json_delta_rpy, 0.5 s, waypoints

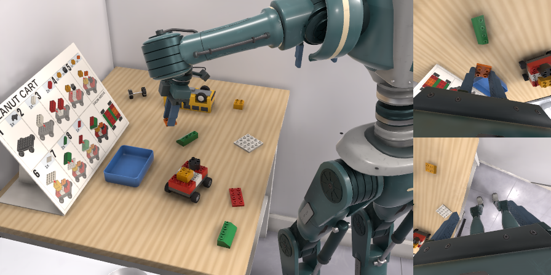R 352 14 214, 0 0 -100, 0 -100 0, 110. L 335 476 109, 0 24 -97, -100 -3 -1, 31. Base. Camera -734 713 840, 77 -25 -59, -31 -95 1

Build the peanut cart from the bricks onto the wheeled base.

{"right": {"position": {"x": 0.0, "y": 0.0, "z": 0.1}}, "left": {"position": {"x": -130.0, "y": -19.4, "z": 25.2}, "rotation": {"roll": -0.9, "pitch": 0.2, "yaw": 33.1}, "grip": 0.16}, "base": {"forward": -0.1, "left": 0.1, "turn_left": 0.0}}
